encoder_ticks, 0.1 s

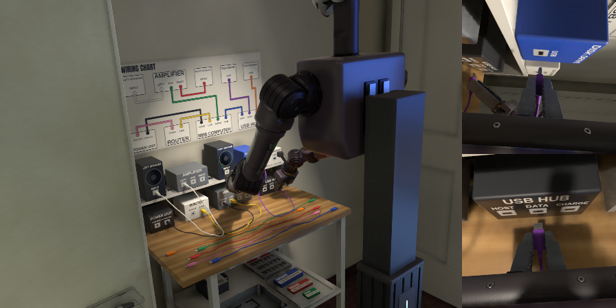R joints 23 28 -40 71 -16 -41 56, 629 -210 891, 59 1 -81, 2 -100 0, 15. L joints 27 7 -39 53 -24 25 102, 626 -94 1020, 55 -84 0, -1 -1 100, 8. Torso joints 917. Base. Camera -699 907 1565, 81 -53 -27, -56 -82 -7
2310,2362,1594,2860,1868,1579,2682,15,2361,2122,1604,2648,1780,2338,3204,8,917,0,0,2048

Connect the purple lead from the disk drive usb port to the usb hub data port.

2310,2364,1595,2863,1868,1577,2682,0,2363,2116,1609,2642,1782,2336,3209,0,917,0,0,2048
